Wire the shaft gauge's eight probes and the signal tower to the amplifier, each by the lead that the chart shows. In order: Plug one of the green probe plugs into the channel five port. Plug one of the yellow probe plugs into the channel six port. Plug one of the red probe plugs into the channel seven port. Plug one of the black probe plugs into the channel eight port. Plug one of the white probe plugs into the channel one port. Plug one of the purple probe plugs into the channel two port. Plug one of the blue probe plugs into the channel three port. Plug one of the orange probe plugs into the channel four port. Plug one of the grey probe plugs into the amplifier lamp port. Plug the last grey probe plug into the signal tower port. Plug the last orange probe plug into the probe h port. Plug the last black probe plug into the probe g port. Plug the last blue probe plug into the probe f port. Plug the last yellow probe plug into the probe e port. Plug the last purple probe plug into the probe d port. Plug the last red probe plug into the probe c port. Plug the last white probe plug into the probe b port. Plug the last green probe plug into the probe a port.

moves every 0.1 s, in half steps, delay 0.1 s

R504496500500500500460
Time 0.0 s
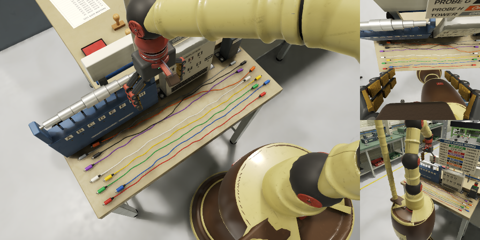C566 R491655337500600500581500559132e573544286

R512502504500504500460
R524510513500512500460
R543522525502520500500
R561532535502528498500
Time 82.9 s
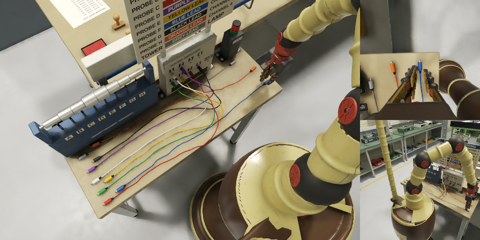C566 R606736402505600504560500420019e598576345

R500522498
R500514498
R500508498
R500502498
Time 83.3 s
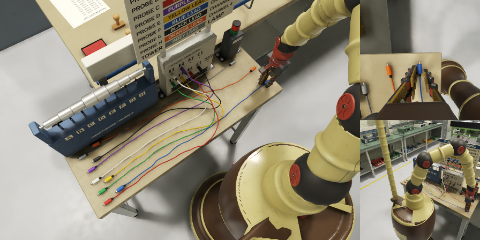C566 R606741402505600504560500420019e598580349

hold
hold
R500498498500500500481
hold
hold
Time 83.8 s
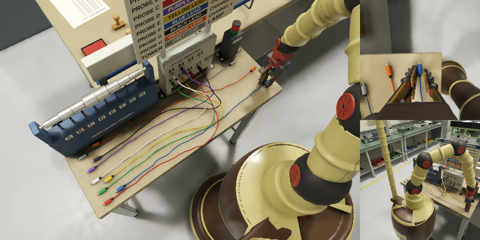C566 R606742402504600504560500420019e598581349

hold
hold
hold
hold
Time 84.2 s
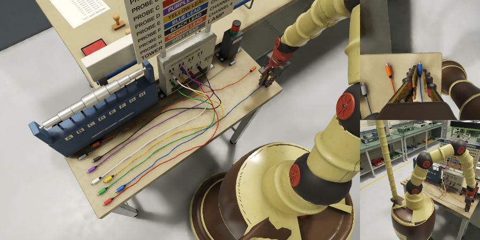C566 R606742402505600504560500420013e599581349

hold
hold
hold
hold
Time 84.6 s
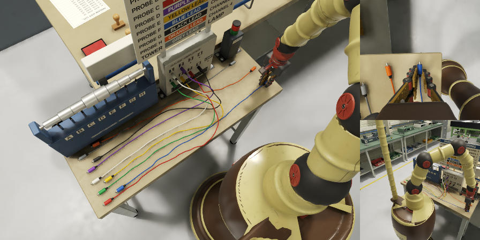C566 R606742402505600504560500420012e598581349

hold
hold
R498496498
R496496496
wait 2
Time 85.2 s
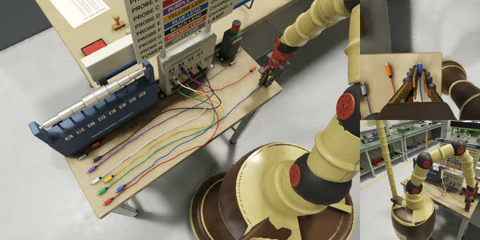C566 R606742401505600504560500420012e598581349

hold
hold
hold
R498482496502498500500
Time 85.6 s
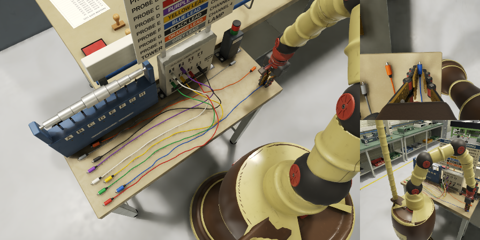C566 R606742401505600504560500420012e598581349

R496466496502494500500
R492446494500484500500
R486432492498474500500
R480424492500466500500
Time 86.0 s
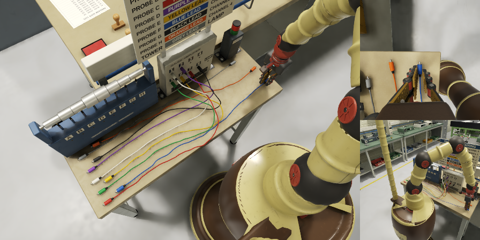C566 R605735401504600505564501424012e597576345

R474422489500462500500
R468420487498462500500
R462422487498462500500
R456428487498462500500
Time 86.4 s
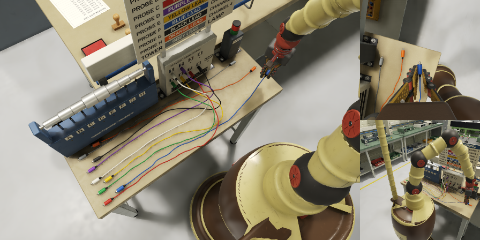C566 R599719399503600506583501444012e594565333

R450432487498462500500
R444436485500460500500
R438440485500460502500
R432450482498462502500
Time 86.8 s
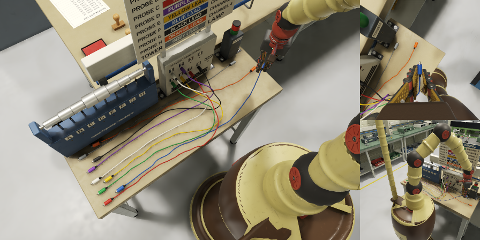C566 R589704397502600507595500470012e590557322

R428456484498462502500
R424468484500462500500
R420476484500462500500
R416482484498462502500
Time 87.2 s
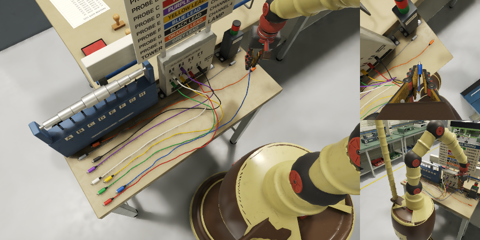C566 R573695393501600507600499499012e585553314

R416488486498460502500
R416498488500460502500
R416502488500462502500
R418506488500462502500
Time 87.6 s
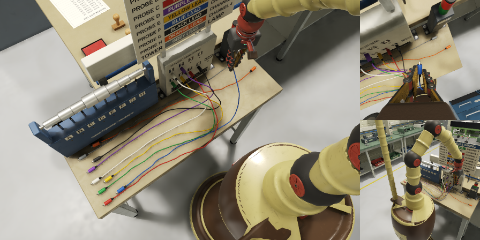C566 R555693391499600507596499528012e579553313

R418510488500462502500
R420518490500466502500
R422522496500470502500
R436528503500482502500
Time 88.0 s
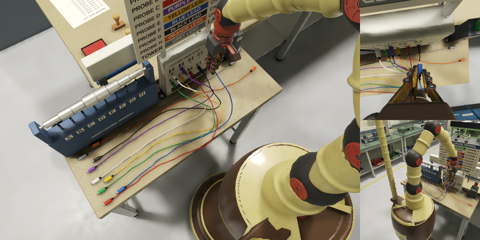C566 R537696389498600506585499553012e572555315

R452530509500494502500
R470526509
R486518510
hold
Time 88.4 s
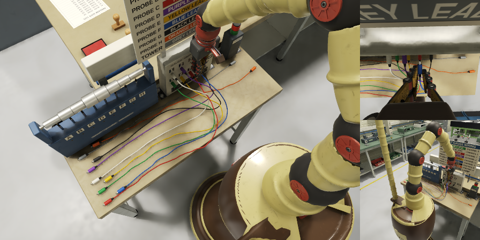C566 R525702390497600505580499560012e565559321

R502500500500500502500
hold
hold
hold
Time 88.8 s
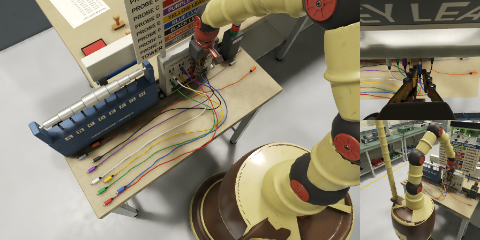C566 R525703391496600505580500560012e564560322

hold
R502496500
R504496500
hold
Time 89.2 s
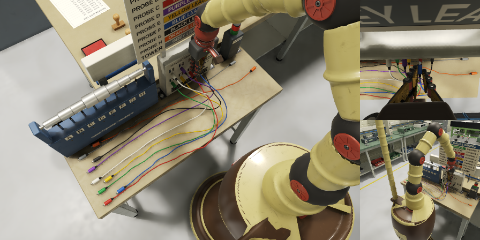C566 R525703391496600505580500560012e564560322

hold
hold
R500496506
R496496512
R494498514
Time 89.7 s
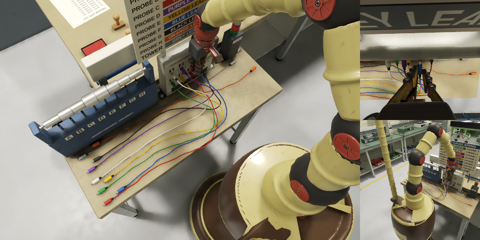C566 R524703392496600505580500560012e564560323

R494498512
R494496510
R494496510
R494496512
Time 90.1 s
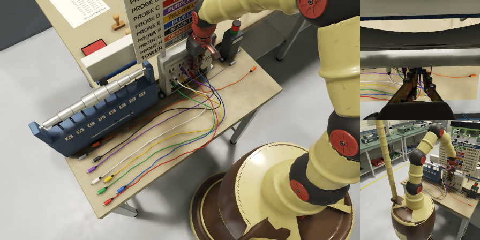C566 R523703394496600505580500560012e563562325

R492496514
R490496518
R490498518
R492498514
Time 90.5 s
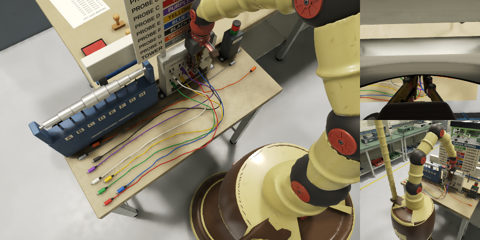C566 R521703396497600504580500560012e562563327

hold
R496498508
R500498502
R502498500
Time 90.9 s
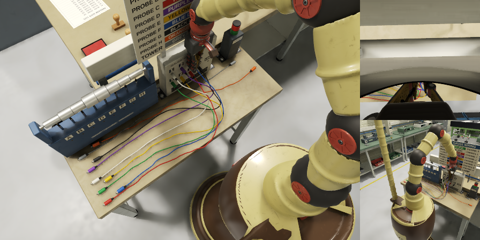C566 R521703396497600504580500560012e562563327

R504498496
hold
R504496496
hold
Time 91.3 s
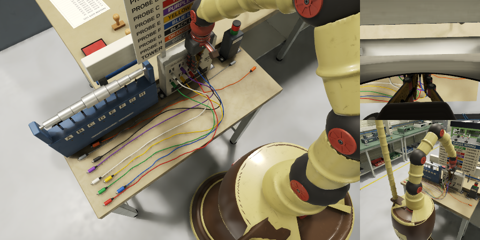C566 R522703396496600505580500560012e562563326

hold
R504496496500500500514
R504496496500500500507
hold
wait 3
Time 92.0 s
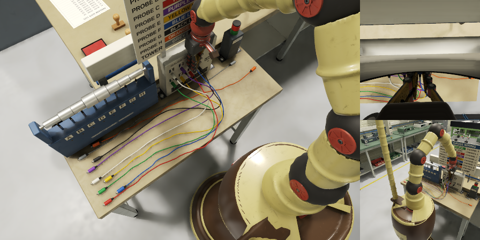C566 R522703396496600506580500560012e563562325

hold
hold
hold
hold
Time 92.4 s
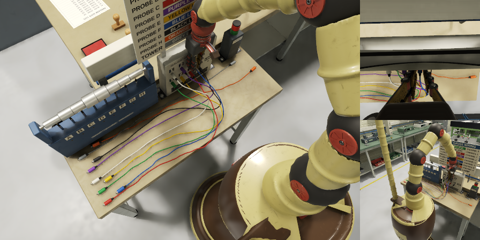C566 R522703395496600505580500560019e563562325

R502492500
R506480496
R516466492500502500500
R532456491500508500500
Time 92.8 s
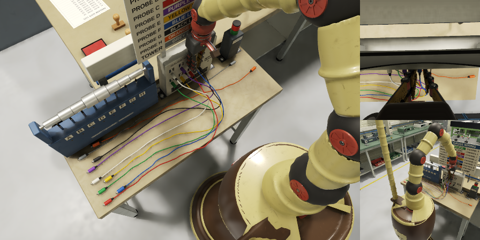C566 R522701395496600505580500560019e563561324

R550460491500518500500
R564474493500528500500
R572494500500534500500
R574508506500534500500
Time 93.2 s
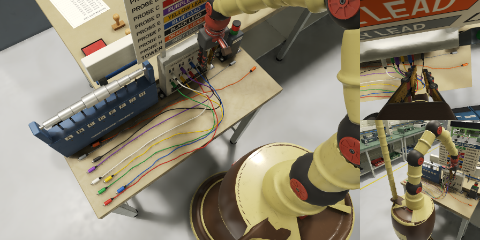C566 R534694394497600506589500546019e570556319

R572518512498536500500
R570524516498536498500
R568526518500536498500
R566528519502536498500
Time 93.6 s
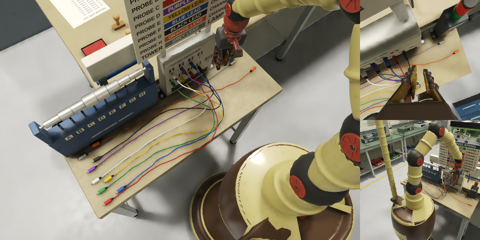C566 R549699397498600506598501521019e575557321

R566528521502536498500
R563530523500536500500
R561532525500536500500
R561532527500536498500
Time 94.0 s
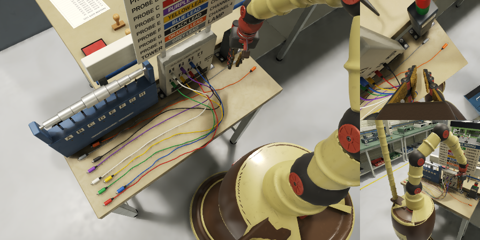C566 R563706402499600506600501493019e579560327

R559530527502534498500
R559528529502534498500
R559528529502536498500
R557528531502536500500
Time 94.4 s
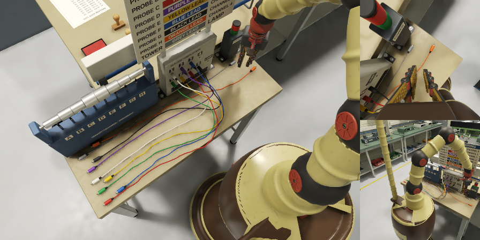C566 R577714409502600506594500467019e584565335

R555532531500536500500
R551538531500536498500
R541542527502536498500
R528542517502534498500
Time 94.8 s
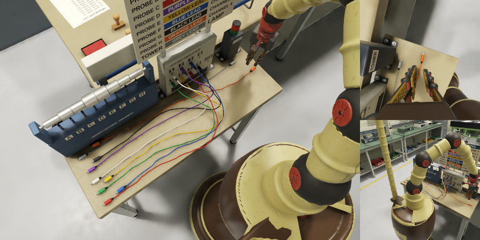C566 R589722417503600505582500442019e589572344

R516536506502528498500
R506524502502518498500
R502512498502508500500
R500502498
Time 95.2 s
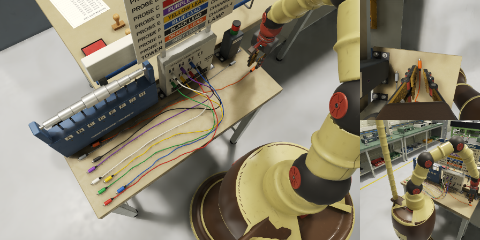C566 R592730419504600504570500428019e590578350

R500498498
hold
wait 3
R498496496
hold
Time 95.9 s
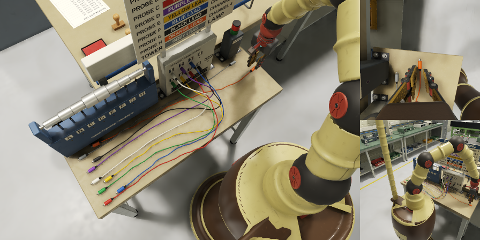C566 R592730419504600505570501428019e590579350

R498496496
hold
hold
R500508498
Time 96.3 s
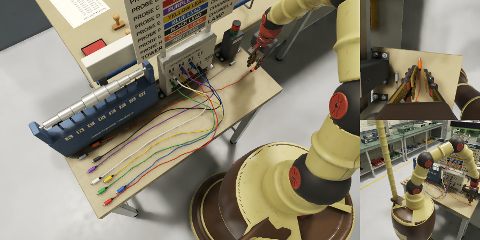C566 R592730419504600505570501428019e590579350

R502520498
R502532498
R502534500
R502530498500500498500
